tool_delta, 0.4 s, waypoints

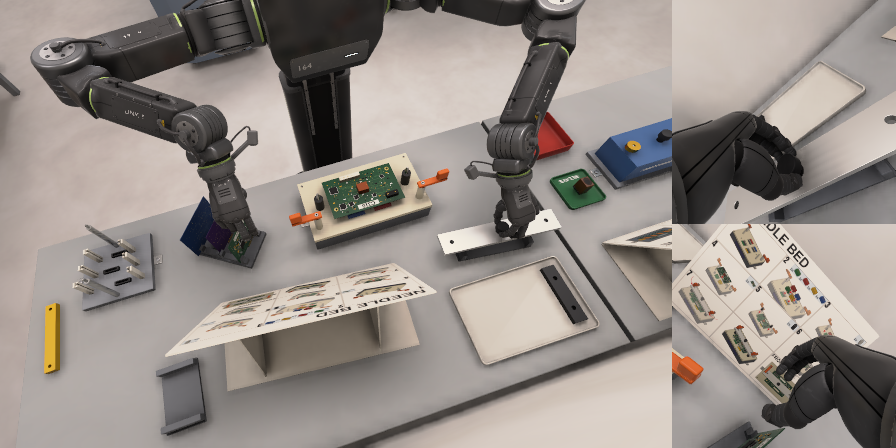R -215 603 323, 0 100 0, 30 0 -95, 36, tips 13 15 105, 20 64 105, 6 64 105, -9 34 55, -18 33 50. L 324 707 347, 0 100 0, -37 0 93, 18, tips 12 -22 105, 21 -52 106, 5 -54 105, -8 -34 48, -18 -34 44. Base. Camera 794, -6 89 46, 100 7 0

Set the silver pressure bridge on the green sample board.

R499499500t500500500i500501500m500500500l500500500 L511510401501500501486t502480494i498511496m500510496r500500499l500500500 B500500500
